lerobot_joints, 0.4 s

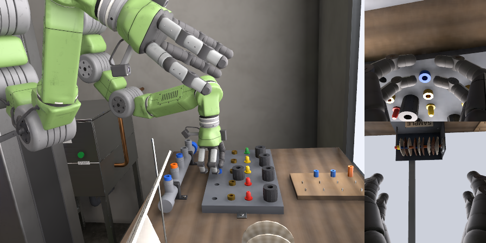R joints 30 -7 58 97 65 -119 -65, 568 -362 367, 82 0 -57, 0 100 0, 126, tips 18 -74 147, 18 74 147, -18 74 147, -18 -74 147. L joints -17 2 30 72 134 129 52, 493 67 5, 0 -1 -100, 16 99 -1, 25, tips 18 20 130, 18 -21 131, -18 -21 131, -18 21 131. Torso joints 732. Base. Camera 613 -794 409, -22 94 -26, 97 20 -10
{"right_j1.pos": 30.3, "right_j2.pos": -6.7, "right_j3.pos": 57.8, "right_j4.pos": 97.5, "right_j5.pos": 65.0, "right_j6.pos": -119.3, "right_j7.pos": -65.0, "right_grip.pos": 100, "right_thumb_x.pos": 18.4, "right_thumb_y.pos": -73.8, "right_thumb_z.pos": 146.7, "right_index_x.pos": 18.4, "right_index_y.pos": 73.7, "right_index_z.pos": 146.7, "right_middle_x.pos": -18.4, "right_middle_y.pos": 73.7, "right_middle_z.pos": 146.7, "right_ring_x.pos": -18.4, "right_ring_y.pos": -73.7, "right_ring_z.pos": 146.7, "left_j1.pos": -17.3, "left_j2.pos": 2.0, "left_j3.pos": 29.5, "left_j4.pos": 71.6, "left_j5.pos": 134.2, "left_j6.pos": 128.8, "left_j7.pos": 51.9, "left_grip.pos": 20, "left_thumb_x.pos": 18.4, "left_thumb_y.pos": 20.0, "left_thumb_z.pos": 130.4, "left_index_x.pos": 18.4, "left_index_y.pos": -20.8, "left_index_z.pos": 130.9, "left_middle_x.pos": -18.4, "left_middle_y.pos": -20.6, "left_middle_z.pos": 130.6, "left_ring_x.pos": -18.4, "left_ring_y.pos": 20.9, "left_ring_z.pos": 130.7, "t1.pos": 731.7, "forward.pos": 0.0, "left.pos": 0.0, "turn_left.pos": 0.0}

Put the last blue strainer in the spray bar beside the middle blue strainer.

{"right_j1.pos": 30.3, "right_j2.pos": -6.8, "right_j3.pos": 57.8, "right_j4.pos": 97.5, "right_j5.pos": 65.0, "right_j6.pos": -119.3, "right_j7.pos": -65.0, "right_grip.pos": 100, "right_thumb_x.pos": 18.4, "right_thumb_y.pos": -73.8, "right_thumb_z.pos": 146.7, "right_index_x.pos": 18.4, "right_index_y.pos": 73.6, "right_index_z.pos": 146.7, "right_middle_x.pos": -18.4, "right_middle_y.pos": 73.6, "right_middle_z.pos": 146.7, "right_ring_x.pos": -18.4, "right_ring_y.pos": -73.6, "right_ring_z.pos": 146.7, "left_j1.pos": -17.3, "left_j2.pos": 2.1, "left_j3.pos": 28.3, "left_j4.pos": 71.5, "left_j5.pos": 135.4, "left_j6.pos": 126.9, "left_j7.pos": 53.3, "left_grip.pos": 11, "left_thumb_x.pos": 18.4, "left_thumb_y.pos": 17.0, "left_thumb_z.pos": 130.3, "left_index_x.pos": 18.4, "left_index_y.pos": -12.8, "left_index_z.pos": 130.9, "left_middle_x.pos": -18.4, "left_middle_y.pos": -12.6, "left_middle_z.pos": 130.6, "left_ring_x.pos": -18.4, "left_ring_y.pos": 12.9, "left_ring_z.pos": 130.7, "t1.pos": 731.8, "forward.pos": 0.0, "left.pos": 0.0, "turn_left.pos": 0.0}
